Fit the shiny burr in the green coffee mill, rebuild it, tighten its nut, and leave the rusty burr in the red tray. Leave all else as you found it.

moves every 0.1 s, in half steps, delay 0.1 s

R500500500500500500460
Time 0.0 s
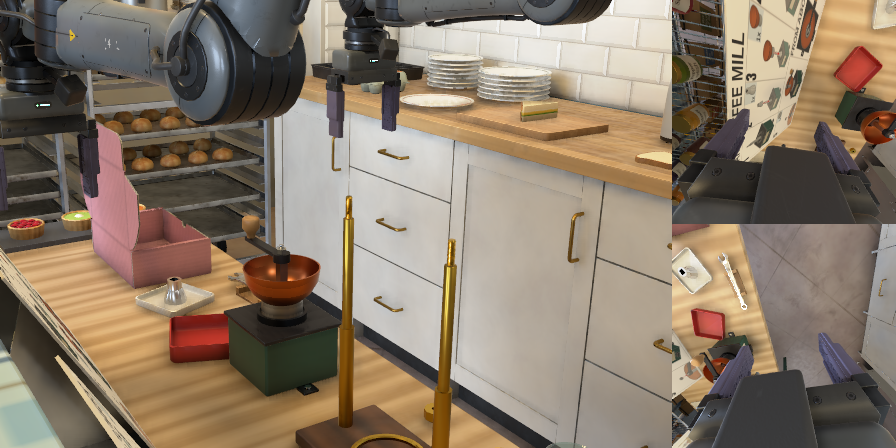C518 R515565579500600500584500554094e573504510 L418567485500600500584500555094e482518422

R513502493500506500460
R530504485500514500460
R530506485500514500500
R515504493500508500500
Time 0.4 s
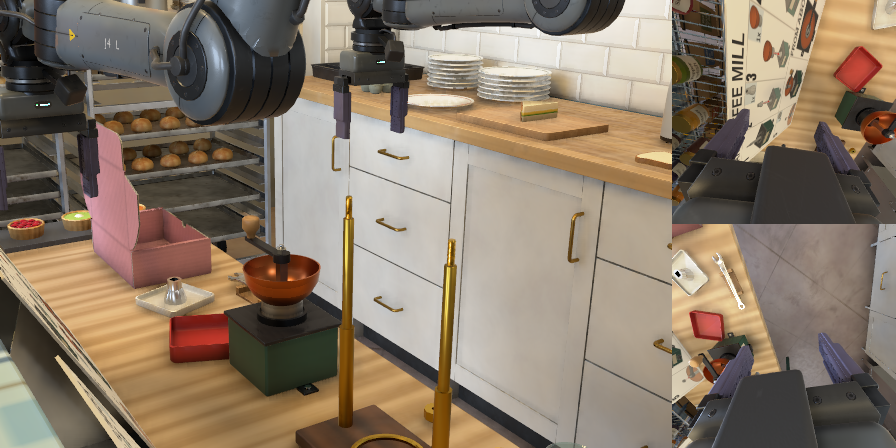C518 R519566577500600500587500549090e576506507 L418567485500600500584500555094e482518422

R502500500500502500460
R500500500500500500466
R506502497500506500500 L502496500e508502505
R528506485500530500500 L510482503504502502500e518504502
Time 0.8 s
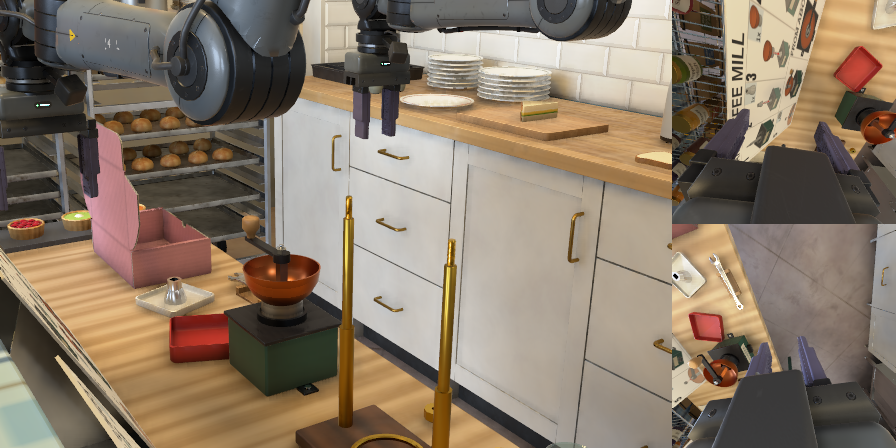C518 R520566576500600500588500547034e577508506 L418567485500600500584500554094e482518422

R551510475500552500500 L524466506510502505500
R561512470500564500500 L545454512519506512500
R561512472498568500500 L562444522530508519500
R559510472498568500500 L574442525536510522500
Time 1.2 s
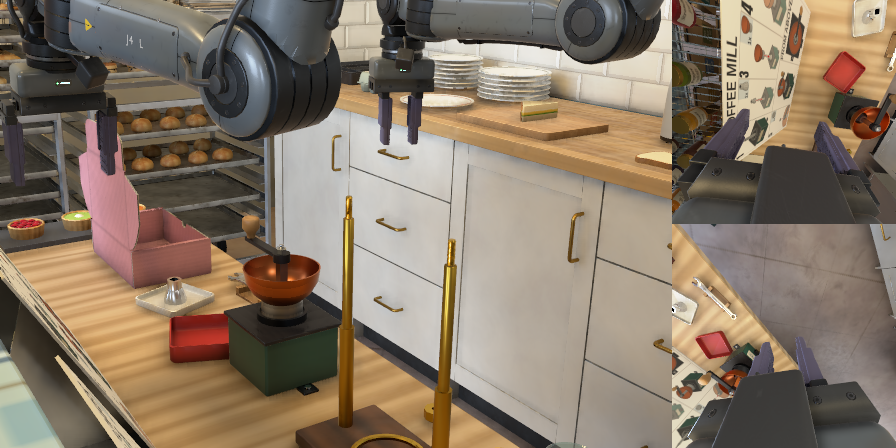C518 R531568571500600500600500508034e584514500 L425559488493599511586500552094e490520420

R559510472500568498500 L578442526538510522500
R557510471500568498500 L582444526540512520500
R557512471500570500500 L584442528542512520500
R559512474500570500500 L584442528542510520500
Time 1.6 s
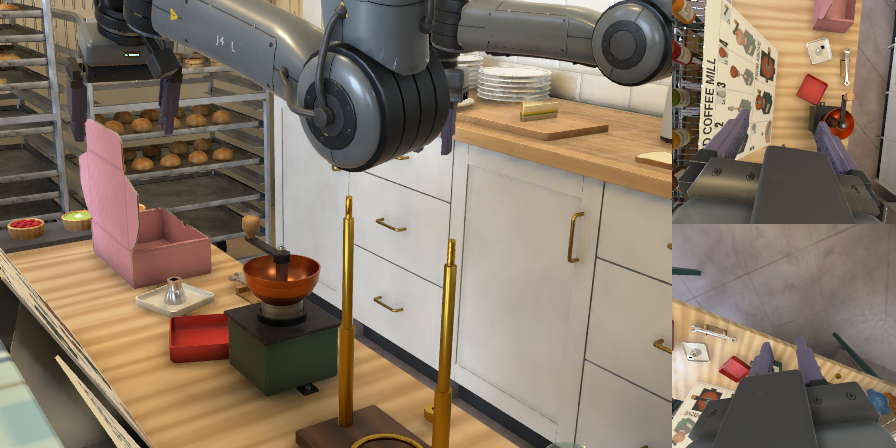C518 R544570565500600500590500457034e594519493 L442546493480589540590500545094e511524410

R557510471500568500500 L584444526540510518500e569492430
R557510471500568500500 L582446526539510516500e544490422
R557512471498568500500 L574452523533510513500e522490422
R557512471498568500500 L559464518523506508500e504492440
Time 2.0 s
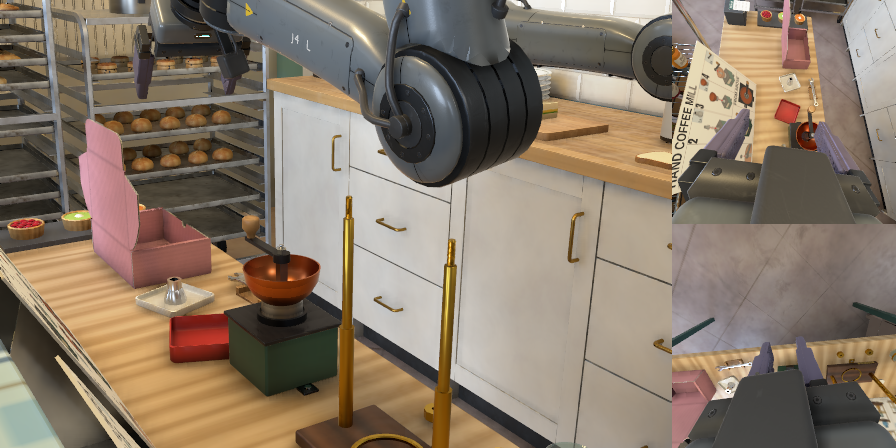C518 R557572558499600500555501417034e603522487 L460534499473571565593500538094e525522395

R557510471500568498500 L541478512512504505500e494496463
R557510471500568498500 L522490506504502502500e494500483
R557510473500568500500 Le498500496
R557510473500568500500
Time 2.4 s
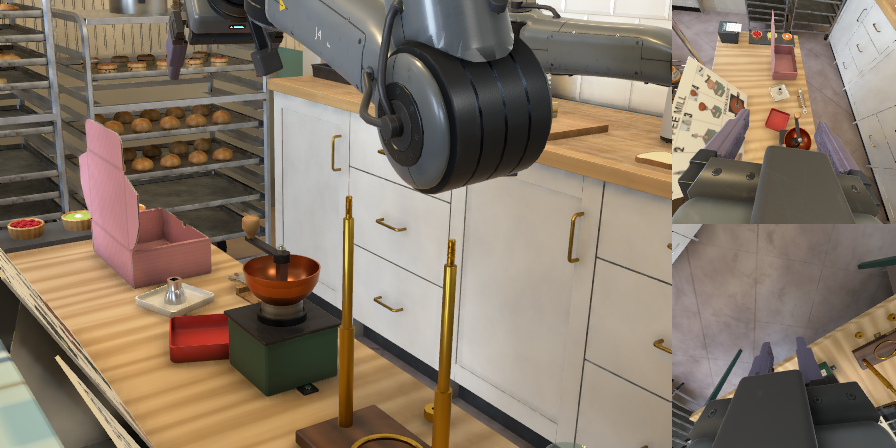C518 R569574552500600500506500400034e613523482 L467529501472564571593500536094e524521386

R559510472500566500500
R561512470498564500500
R559512470498556500500e528500461
R551510475500538498500e520500460
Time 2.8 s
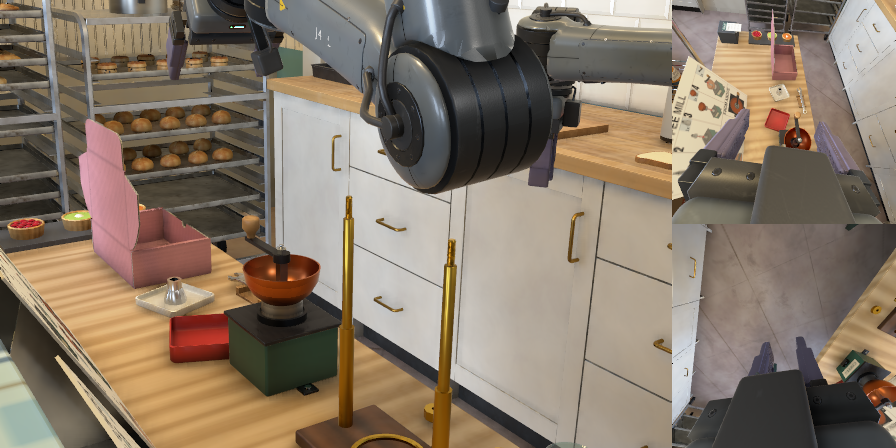C518 R583577546499600500457500410034e621523476 L467530501473564571593500536094e524521386

R538508480500520498500e515500471
R521504492
hold
R500500500500500500500
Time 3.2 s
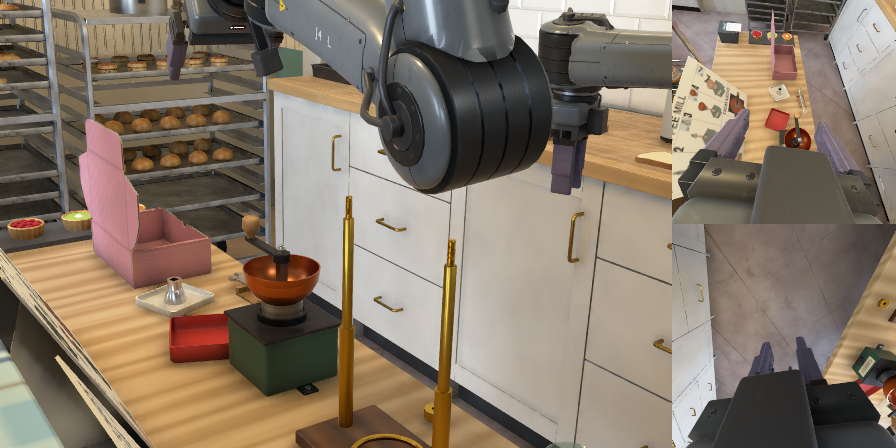C518 R590578542500600500445500416034e624523470 L467530501473564571593500536094e524521386

hold
hold
B500499505
B499498513
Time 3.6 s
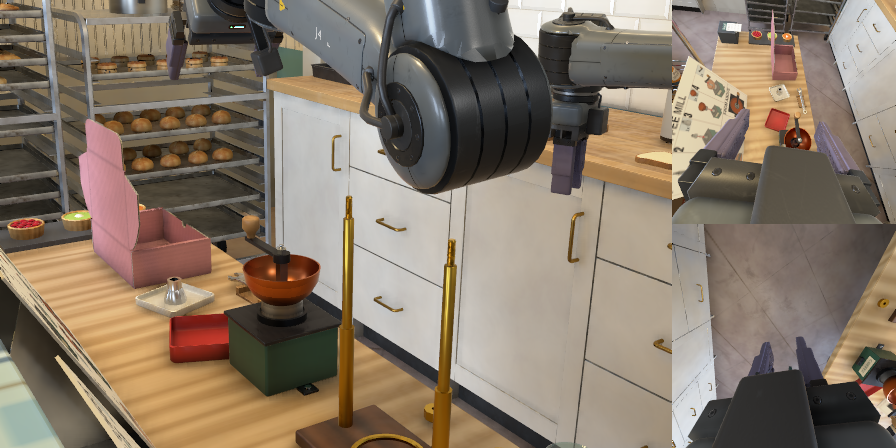C518 R589578542500600500445500417034e624523469 L467530501472564571593500536094e524521386

B498496522
R500500500 B498495530
B497494537
B497492545
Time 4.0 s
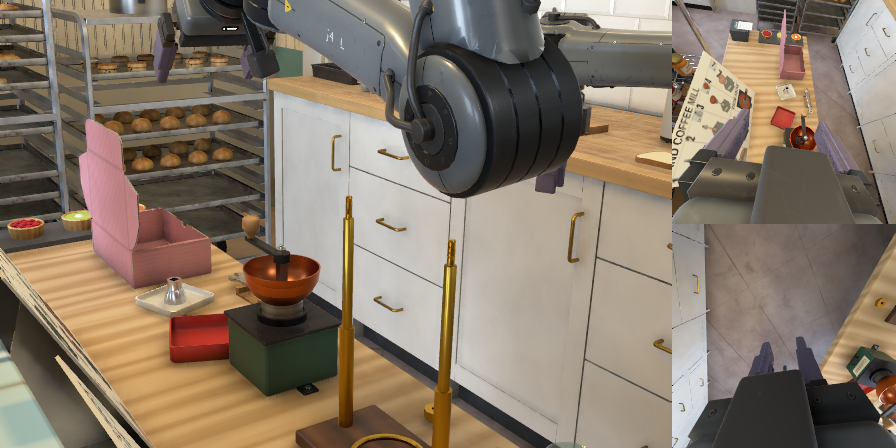C518 R582578544500600500451500413034e623523474 L464530494467564569590500543094e528521384

B496491552
B496490558
B496489564
B496488569
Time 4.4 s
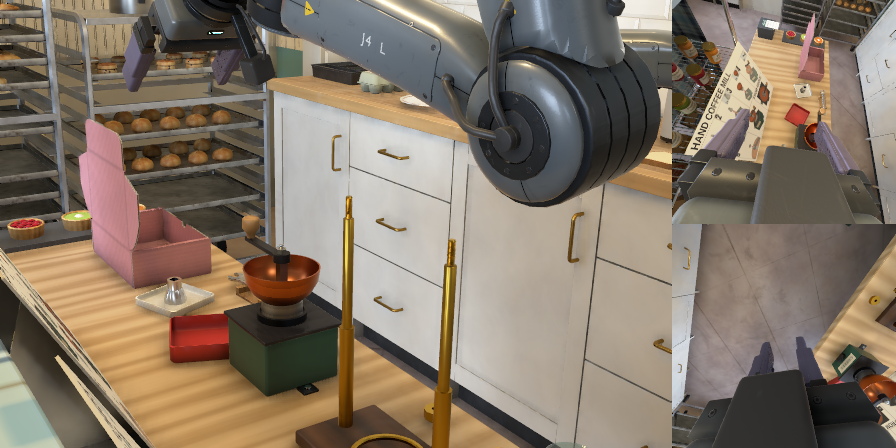C518 R567578547500600500467500406034e619523483 L458530477456564563582500557094e539521380

B495487573
L500500500 B495486577
B495486579
B495486580
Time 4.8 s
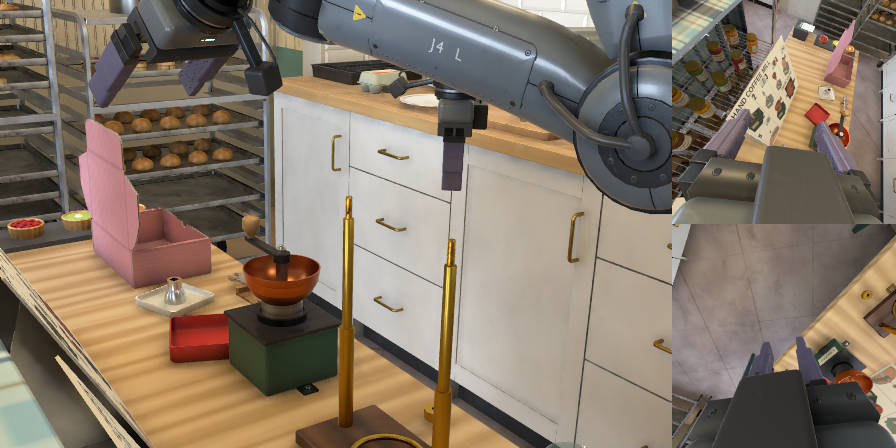C518 R545578546500600500489500401034e610523496 L455529454443564551567500574094e556521377

B495486581
B495486581
B495486580
B495487578
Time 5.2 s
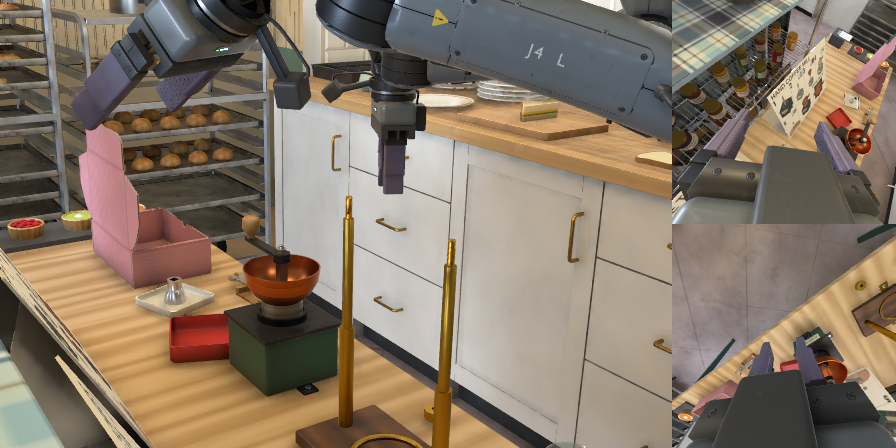C518 R522578540500600500514500401034e598523507 L458529428432564536547500588094e574521379

B495487575
B495488570
B496488566
B496489561
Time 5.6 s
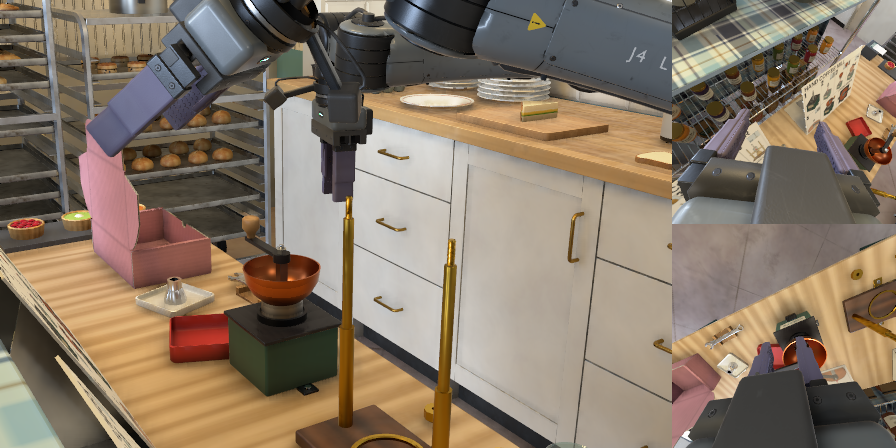C518 R503578529500600500536500407034e584523514 L466529406426564519526500597094e590521384

B496490555
B497492548
B497493541
B498495533
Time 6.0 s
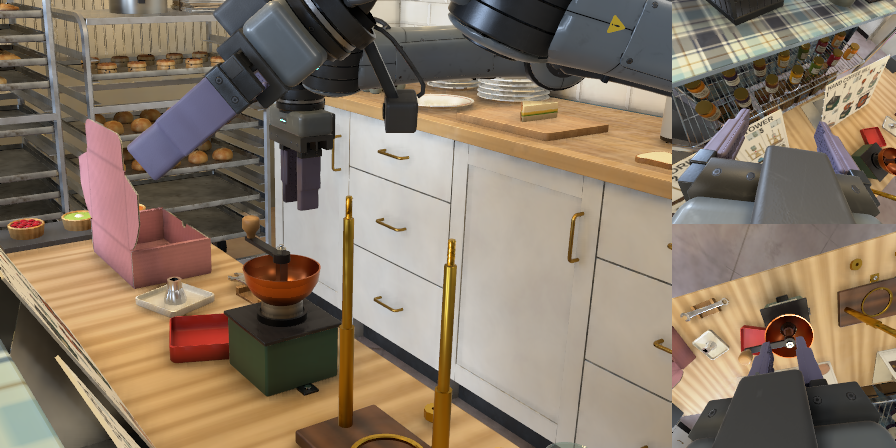C518 R491578519500600500550500414034e573523518 L474529391424564507509500600094e601521390

B498496526
B499497517
B499498509
hold
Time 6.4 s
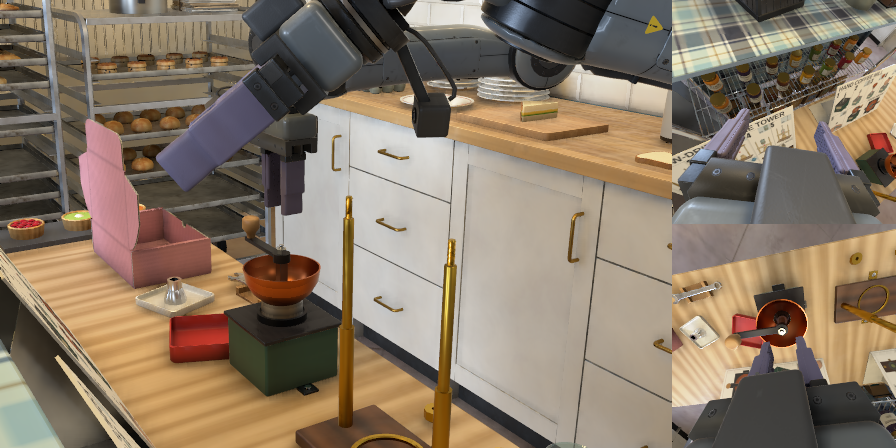C518 R486578514500600500556500417034e567523518 L478529385424564502502500600094e606521394

hold
hold
hold
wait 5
R500504500500514500490
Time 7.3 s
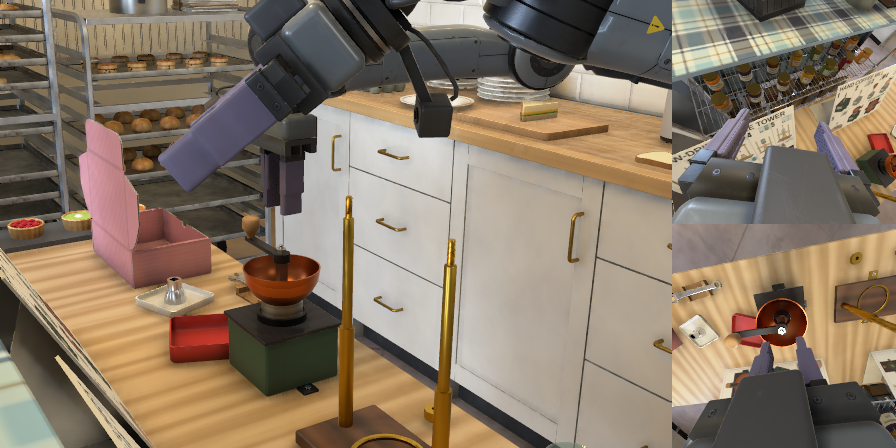C518 R486578514500600500556500417034e567523518 L479529385424564502502500600094e607521394

R500508502500532500500e501502488
R500510502500550500500e499502486
R500510502500564500500e499502486
R498510502500570500500e502502484
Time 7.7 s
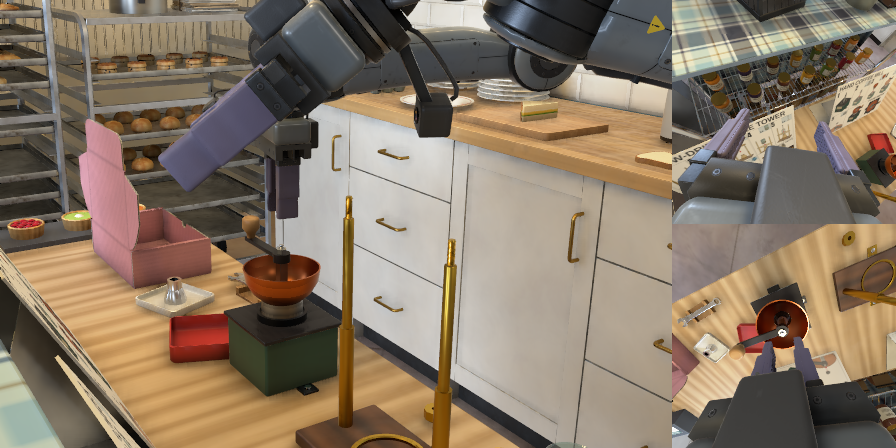C518 R486580514500600500530500405024e567524517 L479529385424564502502500600094e607521394

R500512502500572500500e498502484
R500512502500572500500e498502484
R498512502500570500500e498502482
R500520502500554500500
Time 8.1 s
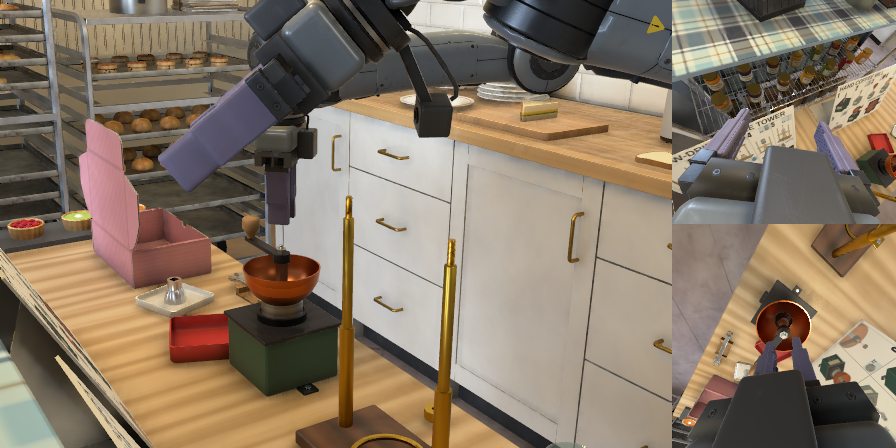C518 R486582515500600500476500403024e566524513 L479529385424564502502500600094e607521394

R500530502500536500500
R498536500500518500500
R500540498
R500534500
